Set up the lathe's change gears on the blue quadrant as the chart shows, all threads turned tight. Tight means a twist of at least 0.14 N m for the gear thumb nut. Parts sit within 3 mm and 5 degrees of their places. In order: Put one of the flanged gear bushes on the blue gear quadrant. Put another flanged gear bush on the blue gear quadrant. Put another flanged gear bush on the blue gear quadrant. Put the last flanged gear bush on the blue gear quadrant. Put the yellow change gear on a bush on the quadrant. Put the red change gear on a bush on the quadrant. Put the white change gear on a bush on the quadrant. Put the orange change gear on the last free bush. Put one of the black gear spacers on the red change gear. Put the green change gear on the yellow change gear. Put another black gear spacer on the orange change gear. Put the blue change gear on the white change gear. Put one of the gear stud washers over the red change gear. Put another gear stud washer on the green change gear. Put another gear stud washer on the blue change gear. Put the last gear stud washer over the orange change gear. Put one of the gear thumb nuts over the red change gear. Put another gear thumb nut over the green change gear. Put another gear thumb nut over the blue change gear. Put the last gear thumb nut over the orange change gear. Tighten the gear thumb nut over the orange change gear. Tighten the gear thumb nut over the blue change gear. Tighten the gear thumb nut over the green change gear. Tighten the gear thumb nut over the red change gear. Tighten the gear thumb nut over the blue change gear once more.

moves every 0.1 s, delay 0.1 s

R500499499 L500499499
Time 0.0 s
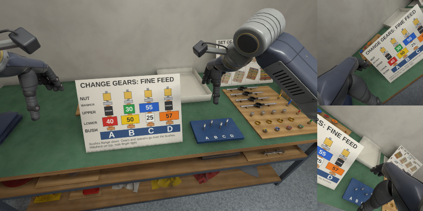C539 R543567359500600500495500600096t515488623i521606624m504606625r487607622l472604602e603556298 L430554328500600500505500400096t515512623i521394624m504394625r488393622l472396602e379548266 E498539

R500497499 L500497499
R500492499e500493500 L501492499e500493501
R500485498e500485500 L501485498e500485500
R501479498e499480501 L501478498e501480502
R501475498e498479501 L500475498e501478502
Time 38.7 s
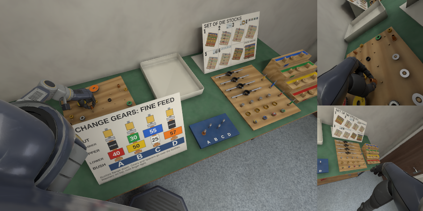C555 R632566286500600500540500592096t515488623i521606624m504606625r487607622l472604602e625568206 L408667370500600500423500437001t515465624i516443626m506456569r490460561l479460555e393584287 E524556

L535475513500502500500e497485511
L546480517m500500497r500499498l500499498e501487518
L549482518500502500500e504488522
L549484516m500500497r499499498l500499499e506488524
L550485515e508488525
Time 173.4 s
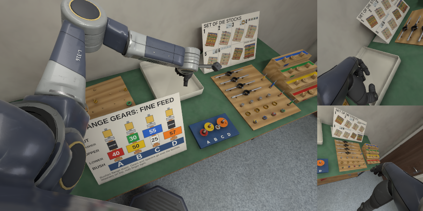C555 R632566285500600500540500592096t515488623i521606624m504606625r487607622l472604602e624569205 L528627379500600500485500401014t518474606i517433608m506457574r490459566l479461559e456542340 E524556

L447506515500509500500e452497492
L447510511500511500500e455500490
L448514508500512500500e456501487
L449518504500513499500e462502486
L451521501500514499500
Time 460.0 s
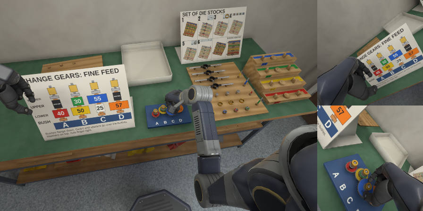C554 R516650358500600500437500577014t515526624i515568626m507543574r490540566l479539559e541626268 L414578312500600500525500403014t515473624i515433626m507456574r490460566l479461559e372547227 E486554

hold
hold
hold
hold
Rt500504501i500494500
hold
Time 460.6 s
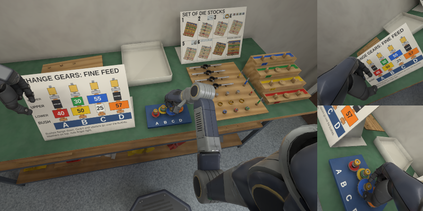C554 R516650358500600500431500573014t515526624i515568626m507543574r490540566l479539559e541626270 L414578312500600500525500403014t515473624i515433626m507456574r490460566l479461559e372547227 E486554

Rt500504500i501494500
Rt500506500i501494500
Rt500506500i500499500
Rt501511497i502488496r500500499l500500499
Rt502522491i504476490m500500497r500500497l500500498
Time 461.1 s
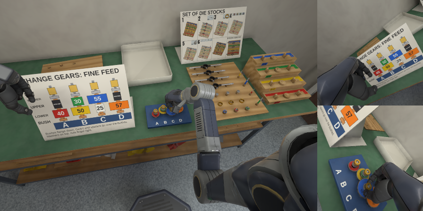C554 R516650358500600500431500573007t515531625i515562626m507543574r490540566l479539559e541626270 L414578312500600500525500403014t515473624i515433626m507456574r490460566l479461559e372547227 E486554

Rt503532485i506467483l501500497
Rt503531486i506468484m500500497r500500497
Rt503532486i506468484m500500497r500500497l501501497
Rm500500497r500500497
Rt504532486m500500497r500500497l500500498
R501499499500503500500m500500497r500501497l500500498
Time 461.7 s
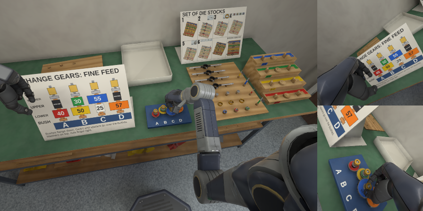C554 R516650358500600500431500573005t515532624i516560625m507543569r490540561l479540555e541626270 L414578312500600500525500403014t515473624i515433626m507456574r490460566l479461559e372547227 E486554

R501499499500509500500
R500499498500514500500m500500497r500501498l500501498
R501499499500516500500
R501499499500516500500m500501498r500501498
R501499499501516500500
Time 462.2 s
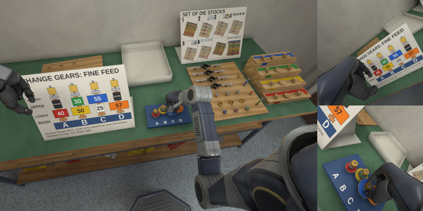C554 R516650358500600500446500584004t513532624i516560625m507543564r490541558l479541552e542626266 L414578312500600500525500403014t515473624i515433626m507456574r490460566l479461559e372547227 E486554

R501499499501516500500t509532486m500501499r499501499l500501499
R502499499500516500500
R502499500500516500500
R502499499500516500500t512532486r500501499
R501499499500516499500
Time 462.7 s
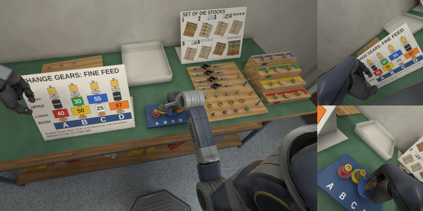C554 R516650358499600500473500596004t510533624i517560625m507545563r490542556l478542551e543627263 L414578312500600500525500403014t515473624i515433626m507456574r490460566l479461559e372547227 E486554

R501499499500516499500t514532486i505469485
R501499498500516500500
R501499498500517500500
R500499499499514500500t516532486
hold
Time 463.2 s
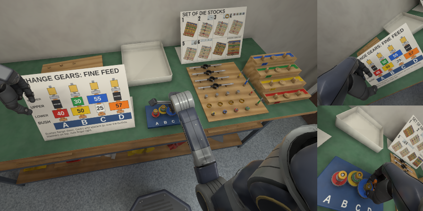C554 R516650358500600501503499600004t509533624i517559626m507545563r490543556l478542551e543627263 L414578312500600500525500403014t515473624i515433626m507456574r490460566l479461559e372547227 E486554

hold
hold
hold
R500499499500500500500t514532485i505471486
hold
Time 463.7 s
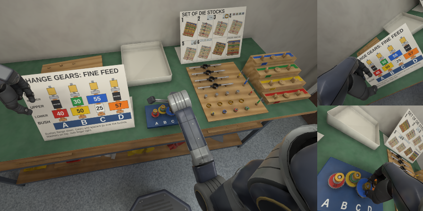C554 R517650358500600500509500600003t512533624i516559625m507545563r490543556l478542551e542627264 L414578312499600500525500403014t515473624i515433626m507456574r490460566l479461559e372547227 E486554

R498499499
Rt504526488i506474486
Ri505476487
hold
Rt505523489i505474486
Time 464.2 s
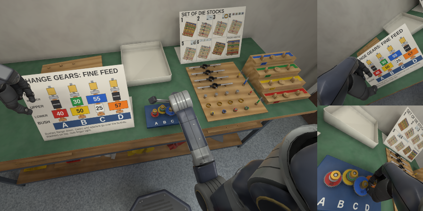C554 R518650358501600500511500599000t513543621i517552624m507545563r490543556l478542551e541627264 L414578312499600500525500403014t515473624i515433626m507456574r490460566l479461559e371547227 E486554

Rt506522489i506475486
Rt505517491i505480489m500500501r500500501l500500501
Rt504502498i502495497m499500504r500500503l501498503
Rt502485502i499512502m499499508r500498508l501497505
Rt502481503i499517503m500499509r500498505l500499504
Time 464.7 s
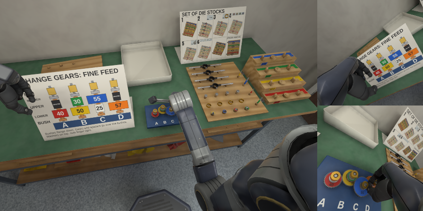C554 R519650358501600500511500599000t512543621i517552624m507545564r490543557l478541552e541627264 L414578312499600500525500403014t515473624i515433626m507456574r490460566l479461559e371547227 E486554

Rt503481503i498517502r500499503l500499503
Rt505489502i499509501r500500502
Rt502497501i499502500m500500501l501500502
Rt500502500r500500502l501500502
R501500499500491501500r500500502
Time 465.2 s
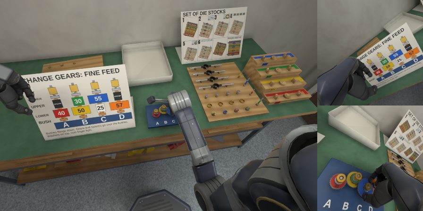C554 R517650358500600500509500600020t515522624i515571627m507544573r490541564l478539557e542627264 L414578312500600500525500403014t515473624i515433626m507456574r490460566l479461559e373547227 E486554

R499500499500477501500l500500502
R499500499500466500500t500501500
R500499498500458500500t500501500
R501499499500458501500i500498499
R501499500501463501500i500497499
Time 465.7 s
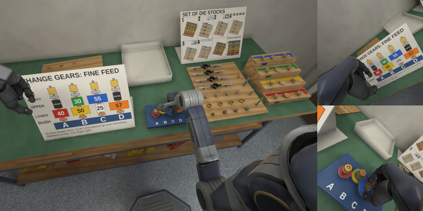C554 R516650358500600499463501593017t515525624i515571627m507543574r490541566l478539560e543627264 L414578312500600500525500403014t515473624i515433626m507456574r490460566l479461559e372547227 E486554

R501499499501474501500i500499499
R501499499500488500500i500501500
hold
hold
hold
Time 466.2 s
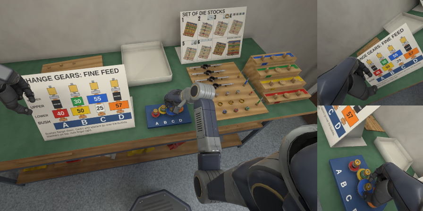C554 R516650358500600500431500572016t515526624i515569626m507544574r490541566l478539560e541626270 L414578312500600500525500403014t515473624i515433626m507456574r490460566l479461559e372547227 E486554

hold
hold
R501500499500497500500
R501500499500495500500
R501500500500499500500
R501500500500504501500
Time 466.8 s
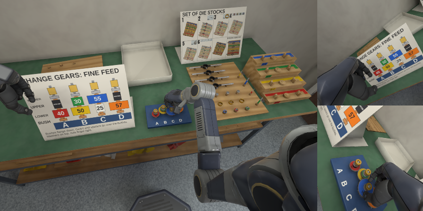C554 R516650358500600500428500569016t515526624i515569626m507544574r490541566l478539560e541626271 L414578312500600500525500403014t515473624i515433626m507456574r490460566l479461559e372547227 E486554

R501499499t500501500
R501499499500502500500
hold
R501500499
Rt500503500i500497500
